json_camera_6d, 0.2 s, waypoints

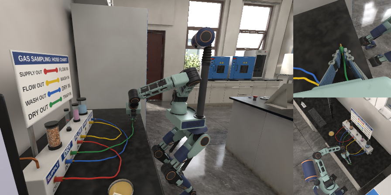R -105 163 1035, -11 61 79, 99 -2 15, 14. Base. Camera 456, 2 -97 -25
{"arm": {"position": [-0.105, 0.163, 1.035], "rotation": [-0.109, -0.795, 0.597, 0.988, -0.020, 0.154], "gripper": 0.014}, "base": [0.000, 0.000, 0.000]}

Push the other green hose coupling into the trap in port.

{"arm": {"position": [-0.114, 0.138, 1.019], "rotation": [-0.222, -0.790, 0.572, 0.954, -0.056, 0.293], "gripper": 0.000}, "base": [0.000, 0.000, 0.000]}
